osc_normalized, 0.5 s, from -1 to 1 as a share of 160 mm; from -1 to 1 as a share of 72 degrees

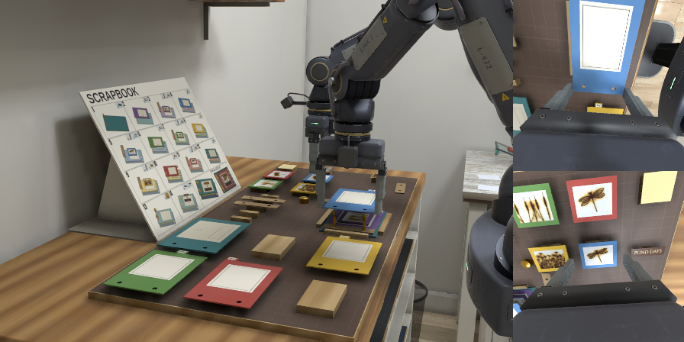R 535 -284 64, 0 0 -100, 1 -100 0, 92. L 392 59 69, 0 0 -100, -100 -1 0, 94. Base. Camera 190 1128 374, 33 -92 -22, -94 -34 1

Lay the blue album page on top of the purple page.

[0.000, 0.000, 0.000, 0.000, 0.000, 0.000, -0.67, 0.001, -0.001, -0.067, 0.000, 0.000, 0.000, -0.54, 0.000, 0.000, 0.000]
